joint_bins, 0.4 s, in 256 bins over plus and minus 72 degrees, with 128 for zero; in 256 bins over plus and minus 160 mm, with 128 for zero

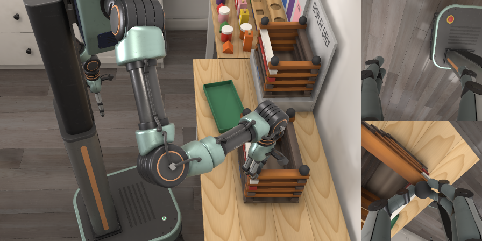R joints -16 47 110 45 -88 170, 349 -415 981, 0 0 -100, -91 -41 0, 19, tips 0 -19 145, 12 18 146, -12 18 146. L joints -41 8 68 13 -27 84, 0 300 677, 0 0 -100, 0 -100 0, 126, tips 0 75 145, 12 -74 147, -12 -74 147. Torso joints 916. Base. Camera -116 -985 2044, 23 59 -77, 93 -36 1

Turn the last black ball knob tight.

128 128 128 128 128 128 60 128 101 140 128 151 136 128 150 136 128 128 128 128 128 128 255 128 128 128 128 128 128 128 128 128 128 128 128 128
